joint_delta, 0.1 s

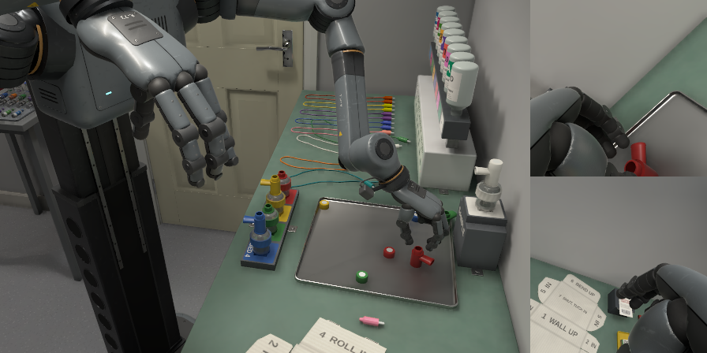R joints 60 98 -34 132 85 -77 56, 516 -253 507, 0 0 -100, 100 0 0, 96, tips 17 -13 122, 29 106 123, 6 107 125, -18 107 121. L joints 67 59 -113 91 17 -41 117, 626 265 71, 7 2 -100, -96 -25 -7, 25, tips 17 -26 124, 25 -68 125, 6 -68 125, -13 -41 66. Torso joints 828. Base. Camera 851 -529 729, -53 66 -53, 79 61 -4

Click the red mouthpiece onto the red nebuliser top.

L482484505476489506507499t500500500i500501500m500499500r500500500 B500500500
